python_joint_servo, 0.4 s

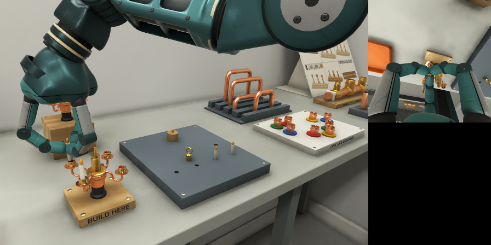R joints -14 28 71 31 -72 128, 554 175 75, 0 0 -100, -45 -89 0, 3, tips 0 -10 135, 8 5 136, -9 5 136. Torso joints 825. Camera 164 362 286, 60 -72 -36, -76 -65 4
arm.servo_j([-0.249, 0.487, 1.232, 0.533, -1.256, 2.241])
arm.gripper.move(0.003)
arm.move_thumb(0.000, -0.010, 0.135)
arm.move_index(0.008, 0.005, 0.136)
arm.move_middle(-0.009, 0.005, 0.136)
torso.move(0.825)

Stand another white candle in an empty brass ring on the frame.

arm.servo_j([-0.249, 0.487, 1.204, 0.538, -1.232, 2.226])
arm.gripper.move(0.000)
arm.move_thumb(0.000, -0.007, 0.134)
arm.move_index(0.004, 0.002, 0.132)
arm.move_middle(-0.005, 0.003, 0.133)
